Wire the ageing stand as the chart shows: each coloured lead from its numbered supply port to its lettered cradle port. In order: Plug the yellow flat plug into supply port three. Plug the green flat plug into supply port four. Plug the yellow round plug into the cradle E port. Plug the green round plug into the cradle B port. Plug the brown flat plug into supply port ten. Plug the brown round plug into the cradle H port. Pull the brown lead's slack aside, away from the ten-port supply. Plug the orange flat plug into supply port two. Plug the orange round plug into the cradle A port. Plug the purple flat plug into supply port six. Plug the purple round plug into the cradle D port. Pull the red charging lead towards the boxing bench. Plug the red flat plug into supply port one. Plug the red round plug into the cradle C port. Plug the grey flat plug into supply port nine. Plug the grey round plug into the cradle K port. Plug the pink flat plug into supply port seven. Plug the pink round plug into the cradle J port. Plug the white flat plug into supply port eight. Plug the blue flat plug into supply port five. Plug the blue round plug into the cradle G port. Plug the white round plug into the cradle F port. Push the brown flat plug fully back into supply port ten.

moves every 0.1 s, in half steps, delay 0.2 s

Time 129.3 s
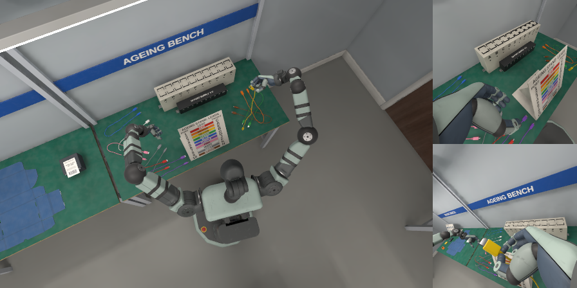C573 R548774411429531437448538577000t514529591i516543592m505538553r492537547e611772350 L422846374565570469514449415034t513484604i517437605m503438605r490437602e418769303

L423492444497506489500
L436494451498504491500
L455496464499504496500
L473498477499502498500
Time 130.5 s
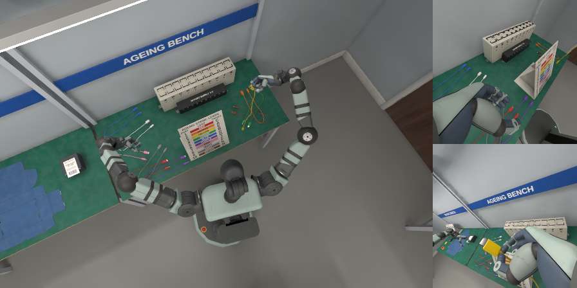C573 R548774411429531437448538577000t514529591i516543592m505538553r492537547e610772351 L396843355571560463503445416034t513484604i517437605m503438605r490437602e408779296

hold
hold
hold
Li500499500
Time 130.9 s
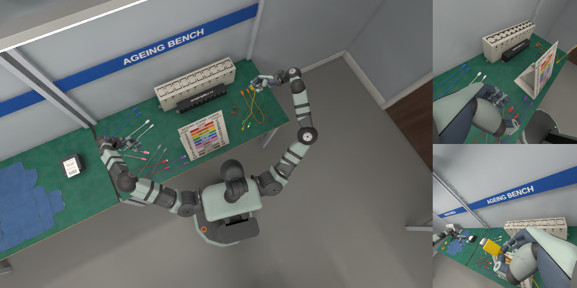C573 R548774411429531437448538577000t514529591i516543592m505538553r492537547e610772351 L397843355571560463503445416034t513484604i517437605m503438605r490437602e409779297

Lt499506501i499492501m500508496r500505498
Lt499515501i497483501m501519483r500517489
Lt500521500i496478499m502524467r501529469
Lt500520498i496482497m501517463r502524462
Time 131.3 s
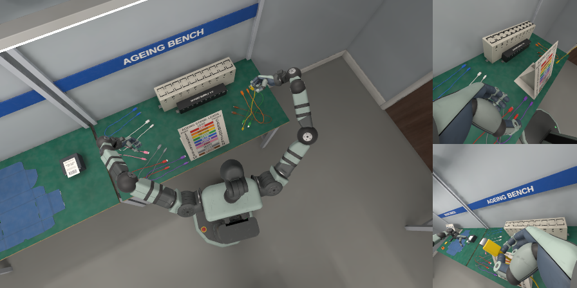C573 R548774411429531437448538577000t514529591i516543592m505538553r492537547e610772351 L397843355571560463503445416037t513487605i517432606m503442603r490440601e409779297

Li498490497m501506476r502512469
hold
Lt500503499m500500496r500501494
Lr500500496
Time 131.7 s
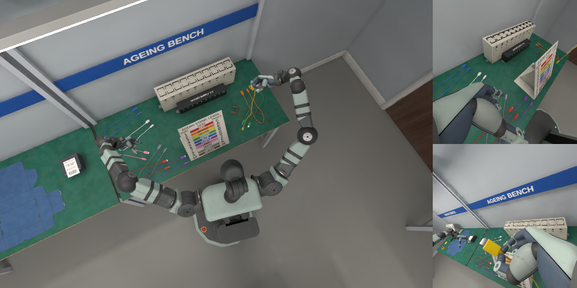C573 R548774411429531437448538577000t514529591i516543592m505538553r492537547e610772351 L397843355571560463503445416058t512509604i513412604m505463565r492467562e409779297

Lr500499496
hold
hold
hold
hold
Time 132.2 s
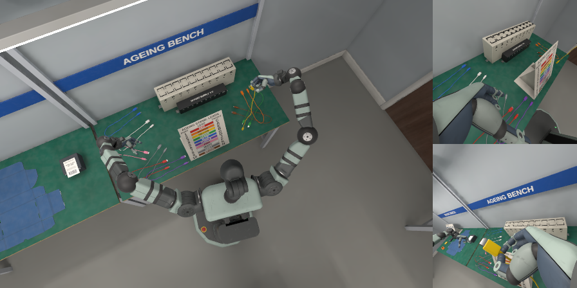C573 R548774411429531437448538577000t514529591i516543592m505538553r492537547e610772351 L397843355571560463503445416060t512511603i513413605m505463562r492466555e409779297

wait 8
B502499503
B510497511
B522494523
B533490533
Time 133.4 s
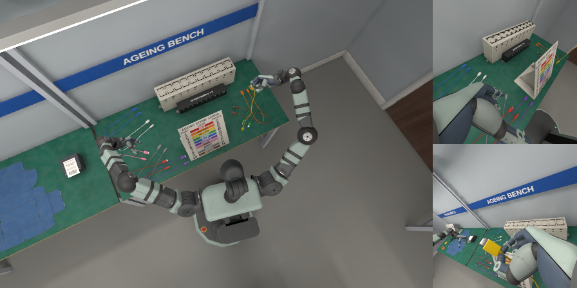C573 R548774411429531437448538577000t514529591i516543592m505538553r492537547e610772351 L396843355571560463503445416060t512511603i513413604m505463562r492466555e408779296

B540488541
B543488544
B542488543
B537489538
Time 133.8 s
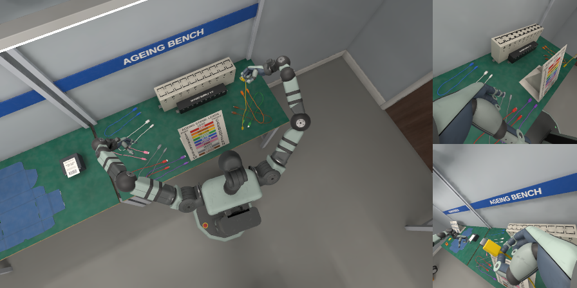C573 R532775429437531429440538570000t514529591i516543592m505538553r492537547e599772381 L388843357575560472512445417060t512511603i513412604m505463562r492466555e406779300

B529492530
B517495518
B506500507
B502507505
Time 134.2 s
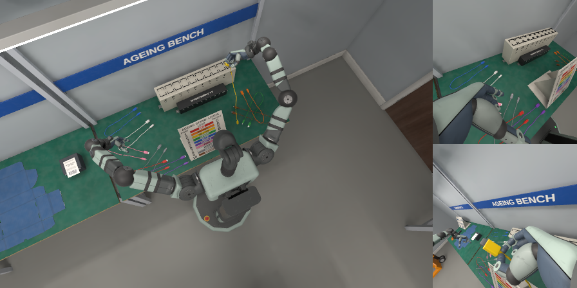C573 R517775444444531423433539564000t514529591i516543592m505538553r492537547e591772398 L381844358577560479520445419060t512511603i513412604m505463562r492466555e405778301

B502516510
B504525517
B506534523
B508542528
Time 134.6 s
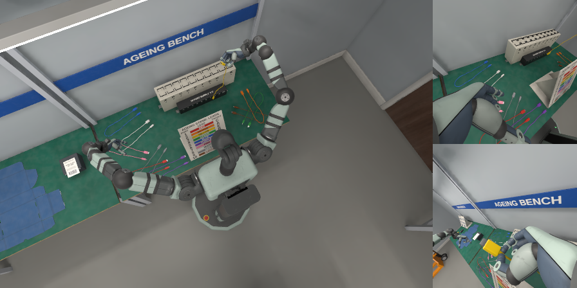C573 R510774443447531421431538562000t514529591i516543592m505538553r492537547e580772400 L376842352578560482524445420060t512511603i513412604m505463562r492466555e398779296

B510548533
B510553537
B510557539
B510560540
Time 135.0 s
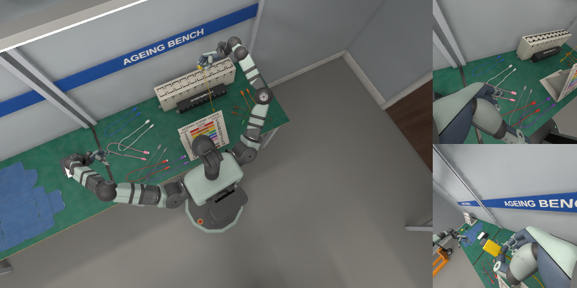C573 R480775437453531417427538556000t514529591i516543592m505538553r492537547e558772400 L354844336579560488529445422060t512511603i513412604m505463562r492466555e385779284

B510560541
B510558540
B509555538
B509551535
